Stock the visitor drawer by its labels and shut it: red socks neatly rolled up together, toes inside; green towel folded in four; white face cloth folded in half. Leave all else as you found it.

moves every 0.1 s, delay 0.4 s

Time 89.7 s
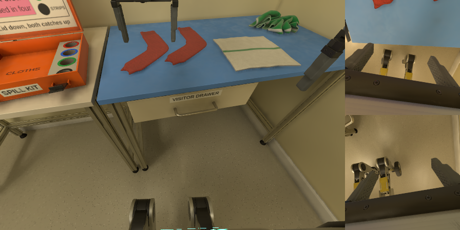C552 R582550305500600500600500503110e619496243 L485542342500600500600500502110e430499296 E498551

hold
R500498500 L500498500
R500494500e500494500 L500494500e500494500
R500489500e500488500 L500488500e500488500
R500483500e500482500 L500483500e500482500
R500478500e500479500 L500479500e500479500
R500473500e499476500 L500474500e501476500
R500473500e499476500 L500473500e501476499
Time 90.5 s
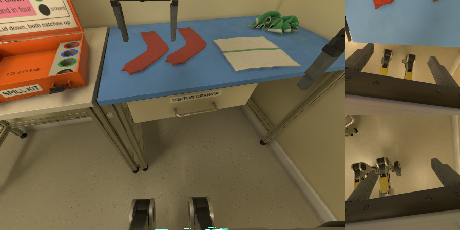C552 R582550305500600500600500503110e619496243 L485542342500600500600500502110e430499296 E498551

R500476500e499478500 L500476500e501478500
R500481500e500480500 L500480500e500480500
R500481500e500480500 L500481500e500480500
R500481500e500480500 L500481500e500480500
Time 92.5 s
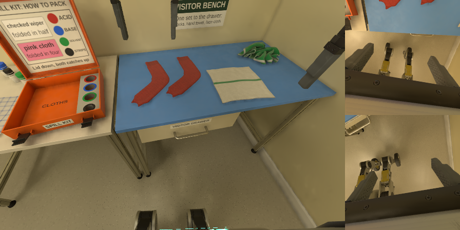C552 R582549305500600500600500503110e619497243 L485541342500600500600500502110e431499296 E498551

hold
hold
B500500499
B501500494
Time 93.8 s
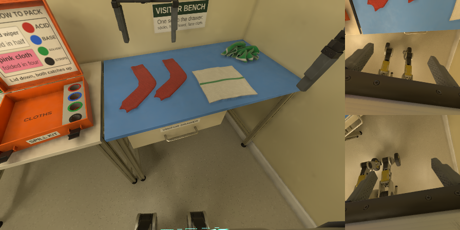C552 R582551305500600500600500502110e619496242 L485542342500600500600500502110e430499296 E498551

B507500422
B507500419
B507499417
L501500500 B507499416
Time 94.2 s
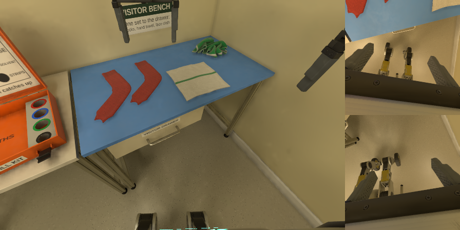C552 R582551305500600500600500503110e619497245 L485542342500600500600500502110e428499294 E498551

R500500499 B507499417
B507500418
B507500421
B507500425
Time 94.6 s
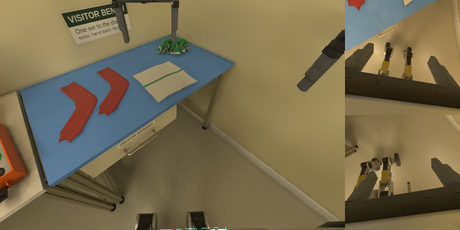C552 R583551305500600500600500503110e619497242 L485542342500600500600500502110e431499296 E498551

B506499430
B505499435
B505500441
B504500449
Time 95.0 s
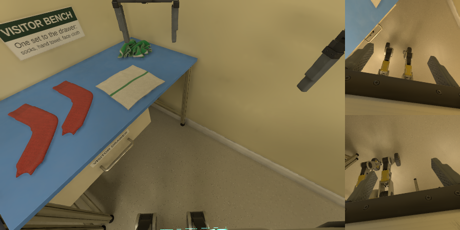C552 R583551304500600500600500503110e619497245 L485542342500600500600500502110e429499294 E498551

R499500501 B504500457
L499499500 B503500465
B502500474
R499499500 B501500484
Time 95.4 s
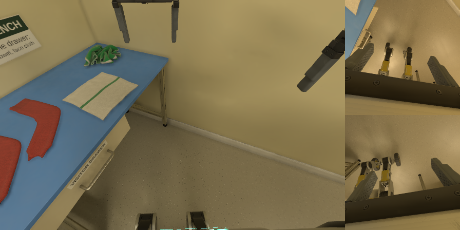C552 R582551304500600500600500503110e619497244 L485542342500600500600500502110e429499295 E498551

R499499500 L498500500 B501500493
R499500501 B507500498
B518500500
B532500500
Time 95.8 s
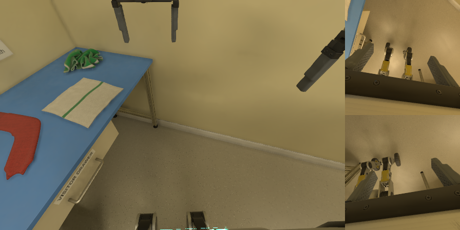C552 R582551305500600500600500503110e619496243 L485542342500600500600500502110e430499296 E498551

B545500500
B554500500
L500501501 B560500501
B563500501
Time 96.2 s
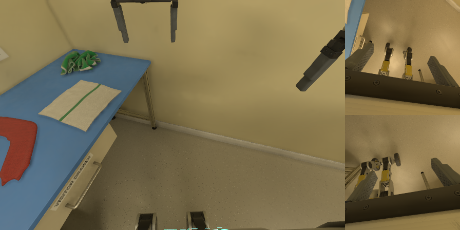C552 R582551305500600500600500503110e619496242 L485542342500600500600500502110e430499295 E498551

B563500500
B559500500
B551500500
B541500500
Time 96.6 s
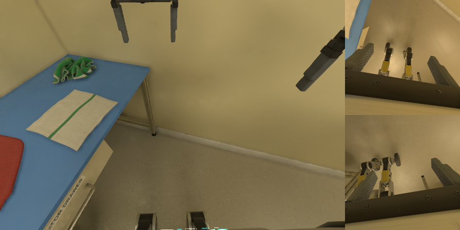C552 R582551305500600500600500503110e619496243 L485542342500600500600500502110e430499296 E498551

B528500500
B515500500
B504500502
B500500508
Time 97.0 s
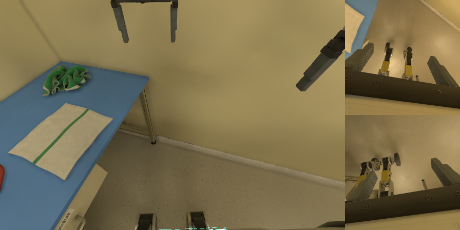C552 R582551305500600500600500503110e619496240 L485542342500600500600500502110e430499294 E498551

B500500516
B502500524
B503500532
L499500500 B504500540
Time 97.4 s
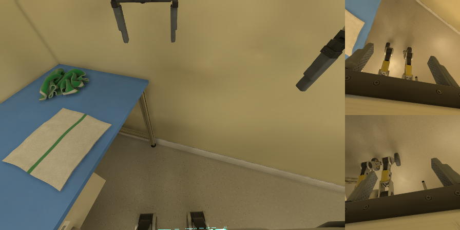C552 R582551305500600500600500503110e619496243 L485542342500600500600500502110e430499297 E498551

R499500500 B504500547
R499500501 L499500500 B505500553
B506500559
B506500565
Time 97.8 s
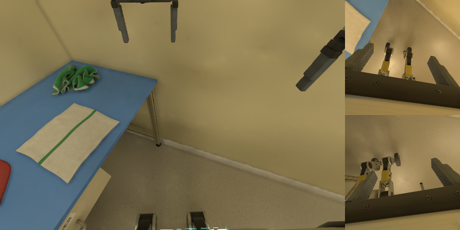C552 R582551305500600500600500503110e619496241 L485542342500600500600500502110e431499297 E498551

B506501571
B506501575
R499499500 L499500500 B506501578
B507500581
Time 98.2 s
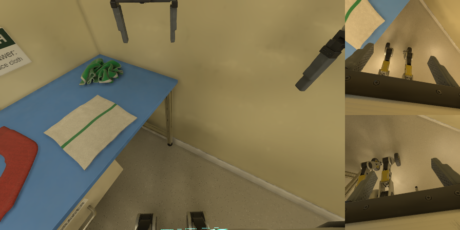C552 R582551305500600500600500503110e619496240 L484542342500600500600500502110e432499297 E498551

R500500500 B507500583
B507500585
B507501585
B507501585
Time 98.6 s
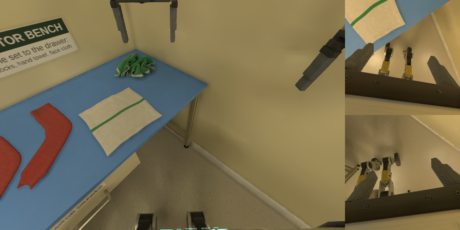C552 R582551305500600500600500503110e619496239 L484542342500600500600500502110e432499298 E498551

B507501584
B507500582
B507500580
B507500576
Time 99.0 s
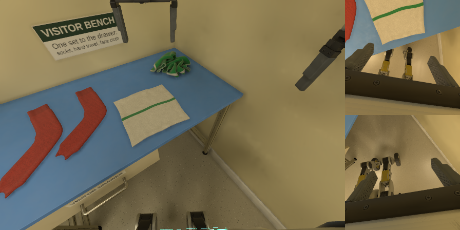C552 R582551305500600500600500503110e619496243 L484542342500600500600500502110e430499296 E498551

B506501572
B506501567
B505500563
B505500557
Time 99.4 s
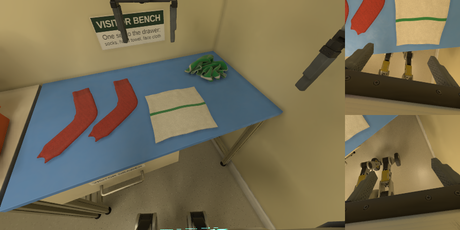C552 R582551305500600500600500503110e619496243 L484542342500600500600500502110e430499296 E498551

B504500550
B504500542
B503500535
R501500499 L501500500 B502500528
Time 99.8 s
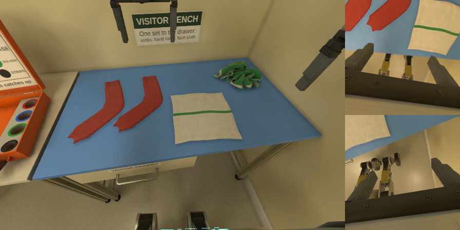C552 R582551305500600500600500503110e619496243 L484542342500600500600500502110e430499296 E498551

L501500500 B501500520
B501500512
R501500499 L502500500 B503500504
L501500500 B512500500
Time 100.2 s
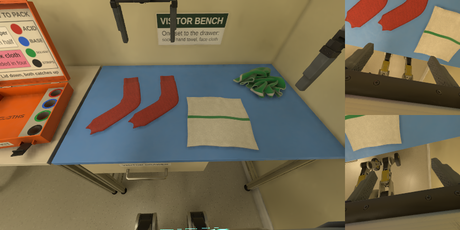C552 R582551305500600500600500503110e619496242 L484542342500600500600500502110e431499297 E498551

B524500500
B531500500
B527500500
hold
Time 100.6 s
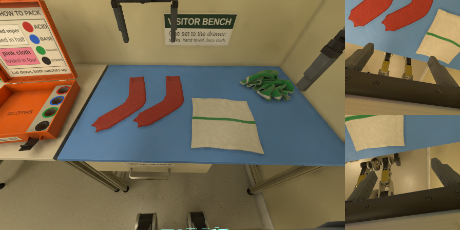C552 R582550305500600500600500503110e619496243 L485542342500600500600500502110e430499297 E498551

hold
hold
R500500500
hold
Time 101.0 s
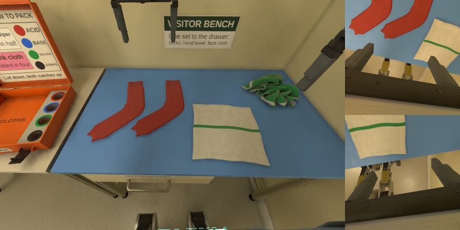C552 R582551304500600500600500503110e619496241 L485542342500600500600500502110e430499294 E498551

hold
hold
E501499
E504493
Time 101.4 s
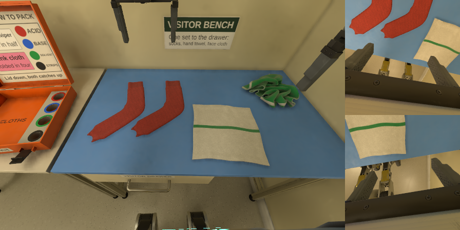C552 R582551305500600500600500503110e619496243 L485542342500600500600500502110e430499296 E498551

E508487
E508486
hold
hold
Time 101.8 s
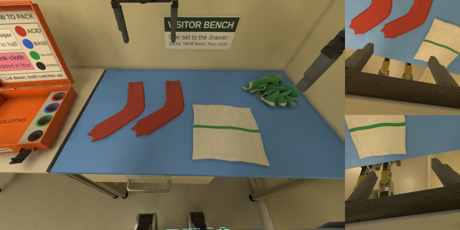C552 R583551304500600500600500502110e619496242 L485542342500600500600500502110e430499296 E498551

hold
hold
hold
hold
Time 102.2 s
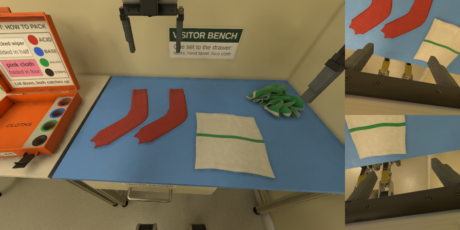C549 R585552301500600500600500499110e619497238 L488543342500600500600500499110e432500298 E500548

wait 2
L502501499500499499500
L505502498499497497500
L508503497498495495500
L511504497497493493500
L515505495496491491500e496503500
L517505494495488489500e494503500
L520503493494486487500e492504500
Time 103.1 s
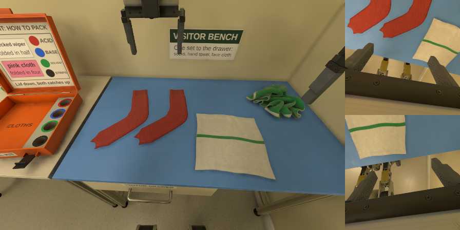C549 R585552301500600500600500499110e619497238 L490544341503600499600497502110e432501298 E500548

L522503491492484486500e492506501
L525501490490482485500e492507501
L527499489487479483500e490508501
L528496489484477482500e489509501
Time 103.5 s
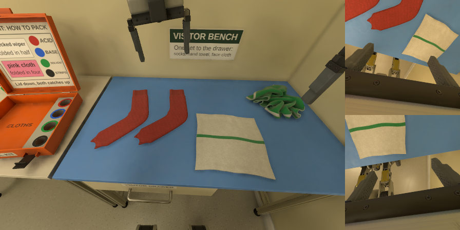C549 R585552301500600500600500499110e619497238 L495545339515599495598486515110e431502298 E500548

L528493489481476482500e490509501
L528489490477474481500
L528484492473472481500
L526481494469471481500
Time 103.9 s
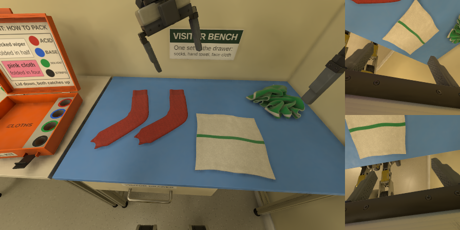C549 R585552301500600500600500499110e619497238 L507546335542590487582468548110e426506299 E500548

L523478496465471482500e487511499
L519475500461471482500e487509498
L515473504457471482500
L510474510453471482500
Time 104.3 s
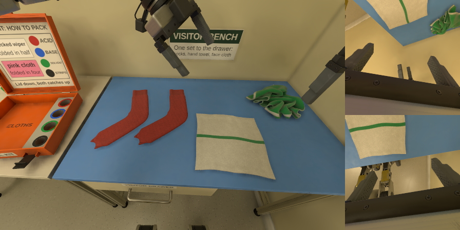C549 R585552301500600500600500499110e619497238 L518541331567572481552472580110e422510299 E500548

L505475515450472482500
L500478520447474481500
L495482524444475481500
L489488528442476481500
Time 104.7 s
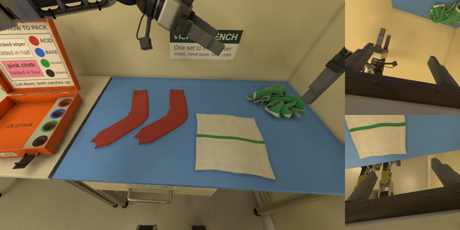C549 R585552301500600500600500499110e619497238 L527530331592536485506525597110e416515299 E500548

L484495530441477480500
L480503532440478479500
L476512532440479479500
L473520529440479478500
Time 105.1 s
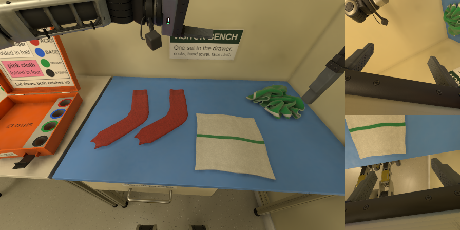C549 R585552301500600500600500499110e619497238 L527522339600509503491582556110e411520298 E500548

L471528525441479478500e487516493
L469536522442478478500e488513492
L466542518443476478500e487511492
L461553514443473479500e487511491
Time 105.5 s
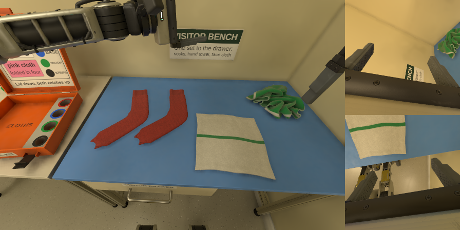C549 R585552301500600500600500499110e619497238 L518523352594497535514595471110e405525295 E500548

L452560510445469481500e486512489
L444565507450467486500
L438564502456467492500
L435562496462468497500e487511487
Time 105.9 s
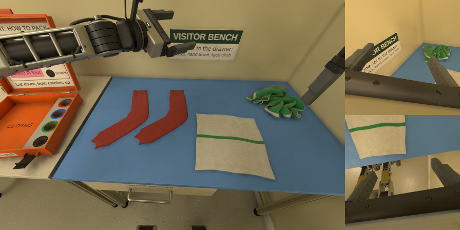C549 R585552301500600500600500499110e619497238 L505538362578512561555533423110e400532292 E500548

L435558489466470501500e488512487
L438553482468473503500e488509487
L443546475470476504500e489508487
L448540470473479504500e490508487
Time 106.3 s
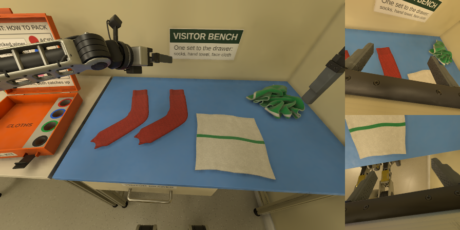C549 R585552301500600500600500499110e619497238 L482564365552548571586469459110e393536287 E500548

L453534467475481504500e491506488
L459529466476483504500e492506489
L466522466478485504500e494505491
L471517468481488504500
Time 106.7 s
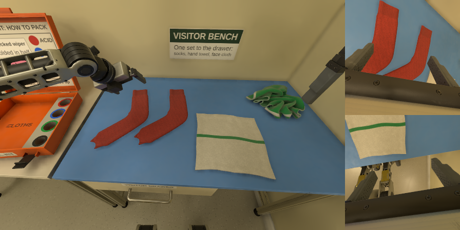C549 R585552301500600500600500499110e619497238 L456586357524580555593464513110e388541281 E500548

L476513470484490503500
L480510474486491503500
L484507478488493503500
L488504483490495502500
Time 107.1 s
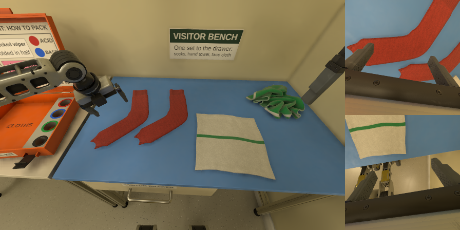C549 R585552301500600500600500499110e619497238 L437600341507597524585482549110e384544275 E500548

L492503487493496501500e498504496
L495501493496498501500
L498501497
hold
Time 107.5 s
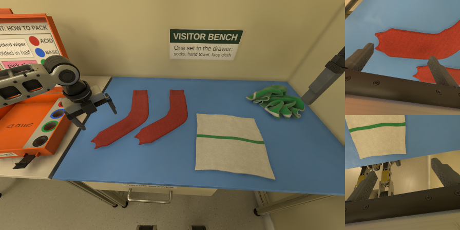C549 R585552301500600500600500499110e620497238 L429604332501600507580495560110e382544273 E500548

hold
hold
L500506500500500500460
L501513500500500500460
